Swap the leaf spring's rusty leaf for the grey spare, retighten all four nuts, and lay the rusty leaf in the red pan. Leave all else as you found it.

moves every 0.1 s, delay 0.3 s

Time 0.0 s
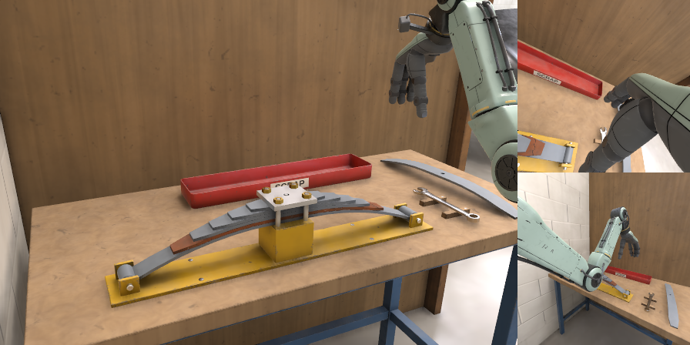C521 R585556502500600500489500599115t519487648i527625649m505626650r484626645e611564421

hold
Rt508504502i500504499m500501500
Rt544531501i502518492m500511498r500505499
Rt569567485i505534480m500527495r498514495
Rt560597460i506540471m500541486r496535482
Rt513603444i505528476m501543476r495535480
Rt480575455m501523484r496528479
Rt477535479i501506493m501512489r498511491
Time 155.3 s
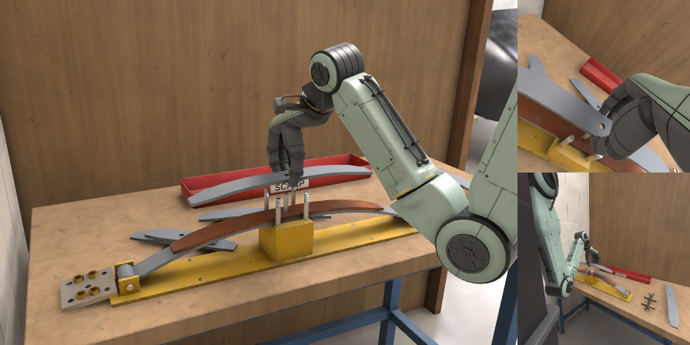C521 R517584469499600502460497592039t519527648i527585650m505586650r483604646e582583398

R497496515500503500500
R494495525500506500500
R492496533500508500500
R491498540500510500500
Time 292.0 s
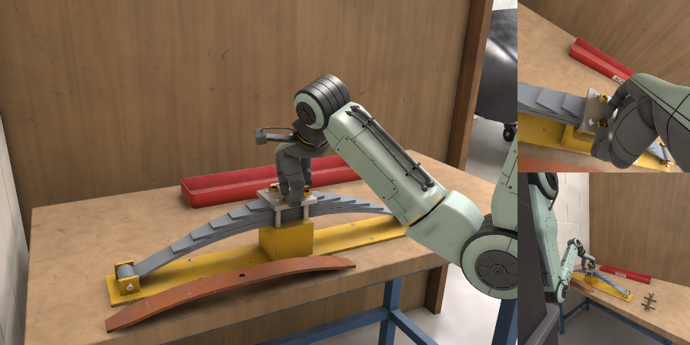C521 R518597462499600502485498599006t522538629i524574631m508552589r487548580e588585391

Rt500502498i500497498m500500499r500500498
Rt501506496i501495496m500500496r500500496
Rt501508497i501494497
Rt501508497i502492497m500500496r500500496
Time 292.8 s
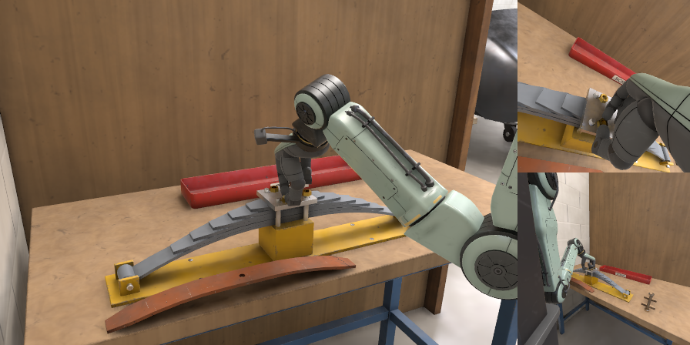C521 R518597462499600502485498599003t523539628i525570630m508552584r487548575e588585391

hold
Rm500501497r500501497
hold
hold
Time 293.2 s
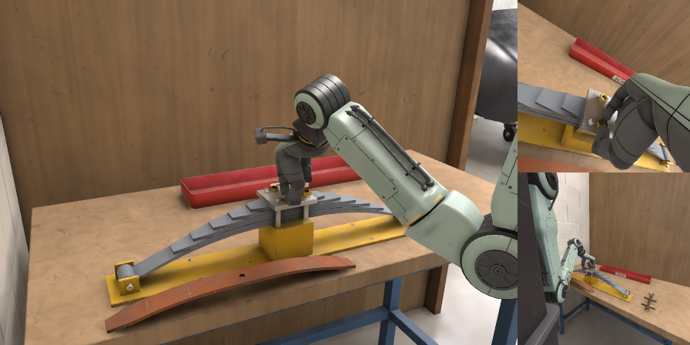C521 R518596462499600502485498599003t523539628i524570630m508552579r487549571e588585391

R500499500m500501499r499502499
R500496500
R500493500t500509497i501491496
R499493500
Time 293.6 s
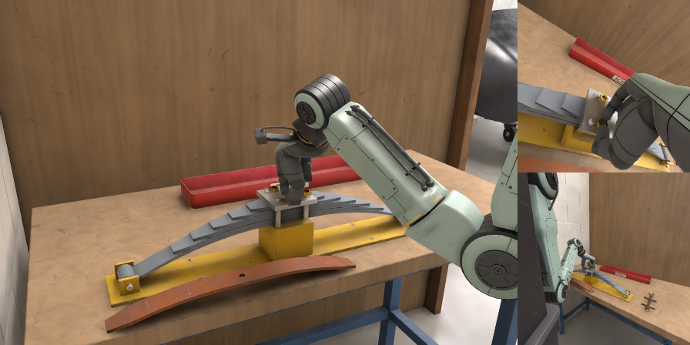C521 R518596462499600502485498599003t523539628i524570630m508553577r487550568e588585391

R496495499
R492498496
R490500495
R490500496
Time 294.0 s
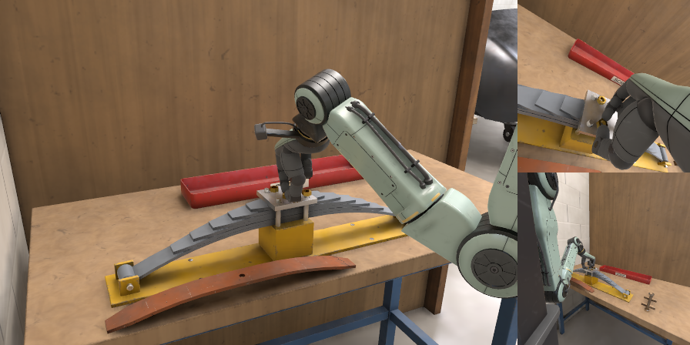C521 R517594462499600502485498599004t522540628i524570631m508554576r486552568e586585392

R494500498
R498500499
R500500499500500500500
hold
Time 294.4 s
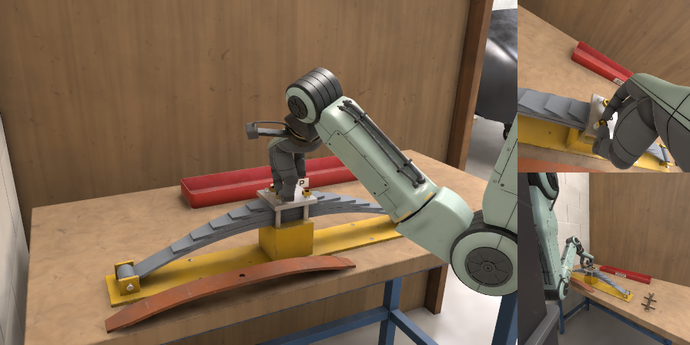C521 R514594461499600502485498599004t522540628i524570631m508554576r486552568e584584392

hold
hold
hold
R500500501
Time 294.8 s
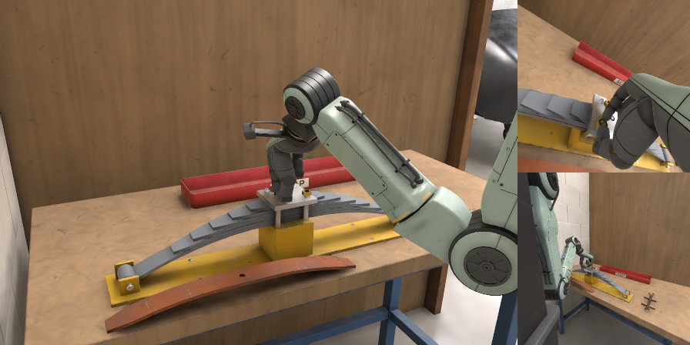C521 R513594460499600502485498599004t522540628i524570631m508554576r486552568e584584392

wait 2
R499501500
hold
R500501500t501508497i502490495
R501502500
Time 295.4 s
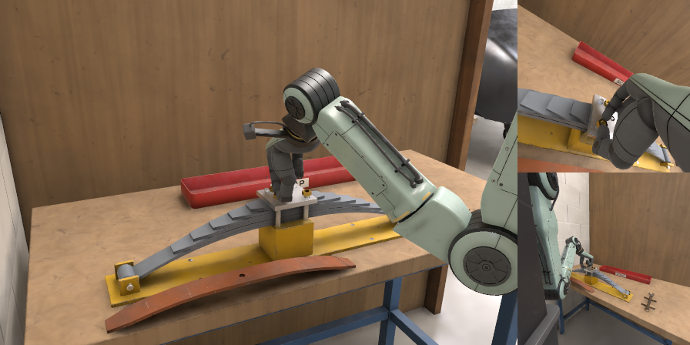C521 R513594461499600502485498599004t522540628i524570631m508554576r486552568e584584392

R501503500t502510496
hold
R500504500
hold
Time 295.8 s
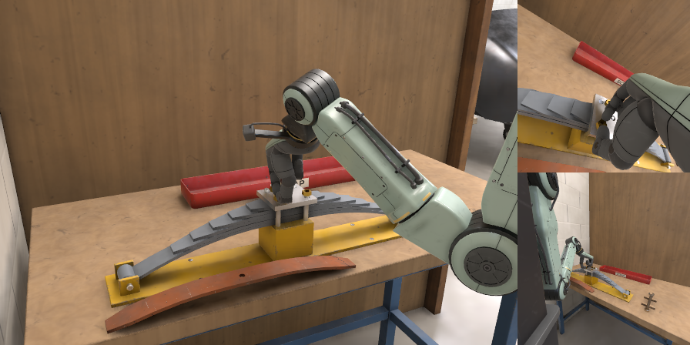C521 R513594460499600502485498599004t522539629i524569631m508554576r486552568e585584392

hold
R500500500500500500500
hold
hold
hold
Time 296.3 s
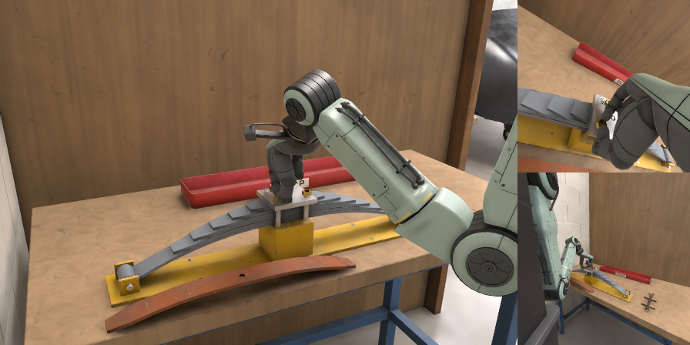C521 R513594460499600502485497599004t522539629i524570631m508554576r486552568e585584392

Rt500506498i501494497
Rt500501500i500499500
Rt500499500i500501500
R500501501
Rt500498500i500502500
Rt500498500
Rt500495500i499504500
Rt500493501i499507499m500499505r500498505
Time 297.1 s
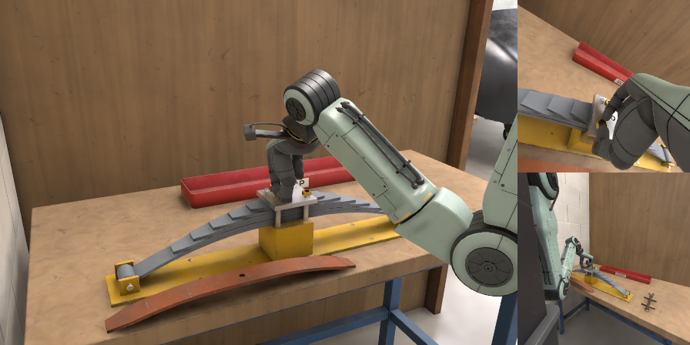C521 R513594460499600502485497599005t522538629i524570631m508554576r486552568e585584392

Rt500496500m500498509r500499506
Rt501500500m500498509r500499506
Rt500503500m500500507r501499506
Rm500500505r501498505
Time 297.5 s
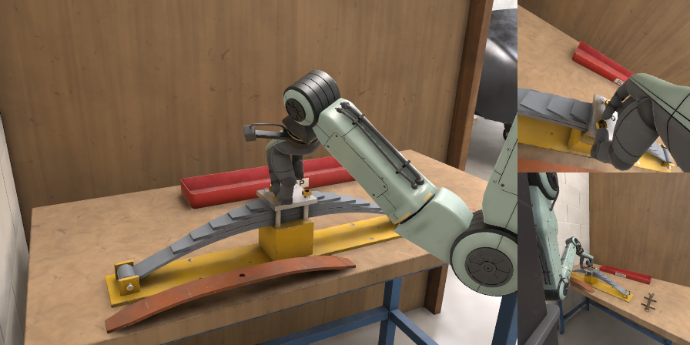C521 R513595461499600502485497599014t522532629i523576631m508553579r486551570e585584392

R500498500r501498504
R500493501500499499500m500500502
R500491503500497499500r500500501
R499495508500493500500
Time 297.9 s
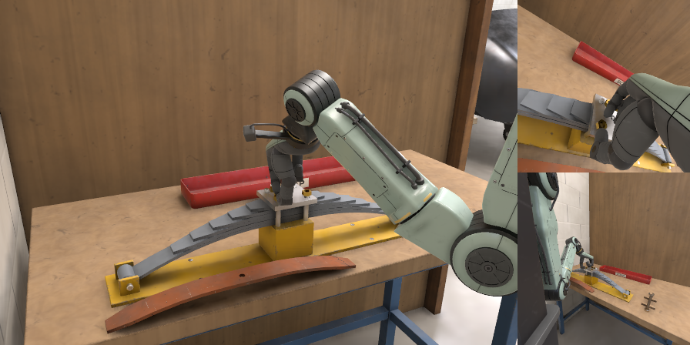C521 R513594461499600502485497599012t522534629i523578630m508552588r487549578e585584392

R499499513500488500500r500500501
R498500520500482500500
R497500524500479500500
R497500523500479501500
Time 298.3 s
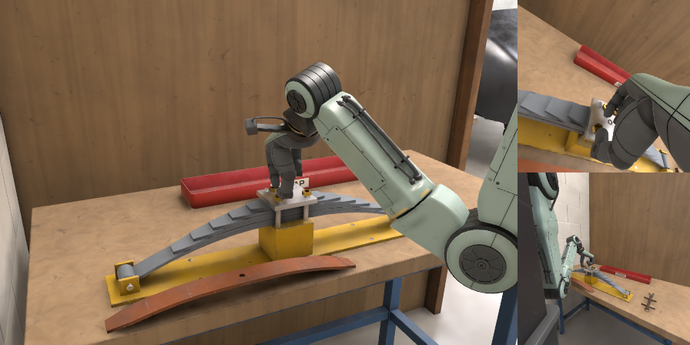C521 R513592463499600502477498597012t522535629i523578630m508552589r487549579e583584394

R497501519500482501500
R498504513500488501500
R499507507501493501500
R500511503501497500500
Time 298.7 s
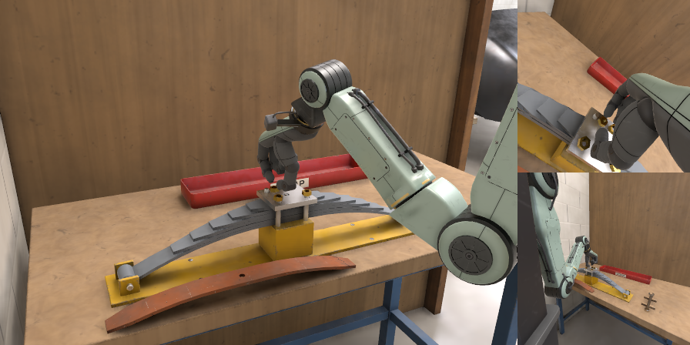C521 R512592473499600502449498586012t522535629i523578630m508552589r487548580e583583399

R500511500
R500506499
hold
hold
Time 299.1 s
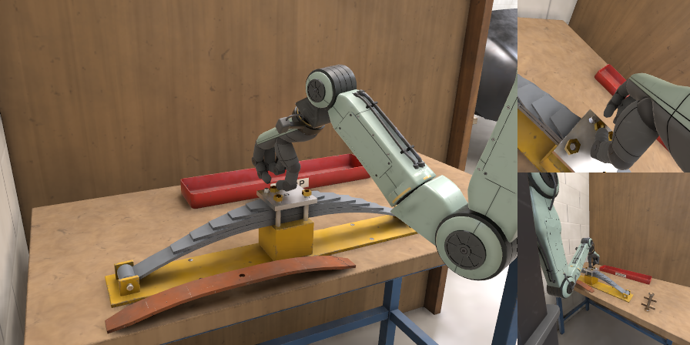C521 R511596476499600502441498580012t522535629i523578630m508552589r487548580e584583399

R500500500i500499500
Rt500504499i500496500
Ri500495500
Rt500504500i500495500
Ri501495500
